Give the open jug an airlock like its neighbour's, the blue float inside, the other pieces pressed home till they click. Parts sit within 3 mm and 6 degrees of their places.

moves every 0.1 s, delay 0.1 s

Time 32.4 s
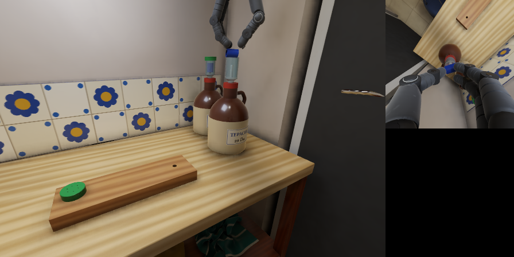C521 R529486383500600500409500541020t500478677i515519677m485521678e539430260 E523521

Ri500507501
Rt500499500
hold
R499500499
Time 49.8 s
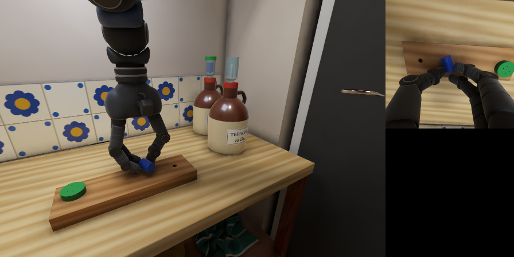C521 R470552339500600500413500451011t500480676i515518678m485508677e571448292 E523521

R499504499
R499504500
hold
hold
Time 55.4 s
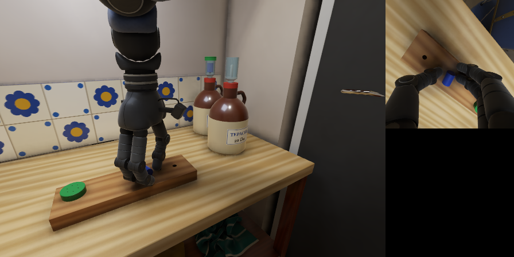C521 R476555333500600500463500407031t500472677i515525678m485526678e577444285 E523521

hold
Rt500499501
R499500499m500501500
hold
Rt500501500m500499500
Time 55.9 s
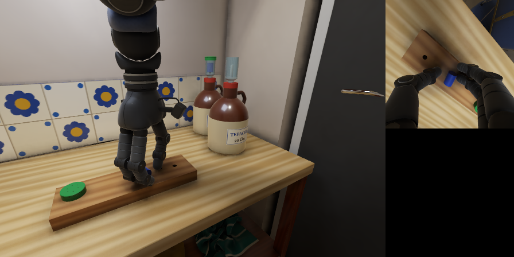C521 R476554333500600500463500407034t500470678i515526678m485527679e577444285 E523521

R498500498
R497499497t500502499
hold
Rt500502499
hold
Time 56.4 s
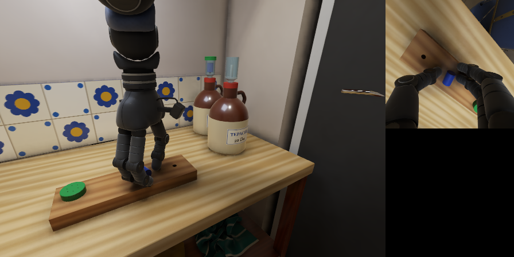C521 R476554332500600500463500407031t500472677i515526678m485526679e576444284 E523521

Rt500501500
Rt500505500i500495500m500494499
hold
Rt500505500i500495500m500494500
Rt500505500i500495500m500495500
Rt500505500i500495500m500495500
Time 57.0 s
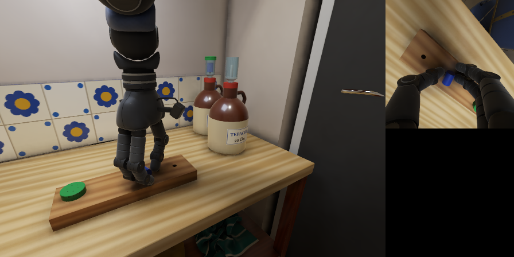C521 R476554332500600500463500407022t500477677i515521678m485521678e577444285 E523521

Rt500505500i500495500m500495500
Rt500499500i500495500m500499500
Rt500499500i500495500
Ri500495500m500500499
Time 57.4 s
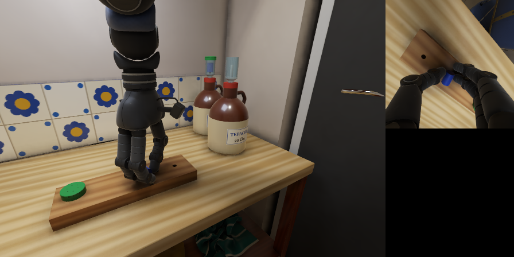C521 R476554332500600500463500407015t500480677i515516678m485519679e577444285 E523521

Ri500495500
Ri500495500
Rt500501500i500498500m500499500
Rt500504498i500499499m500497499
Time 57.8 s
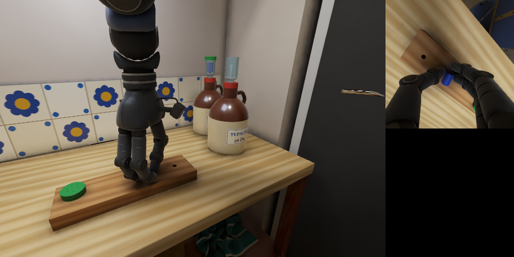C521 R476554332500600500463500407014t500479677i515510678m485519678e577444285 E523521

Rt500505498i500499499m500496499
Rt500505498
Rt500504499
Rm500495499
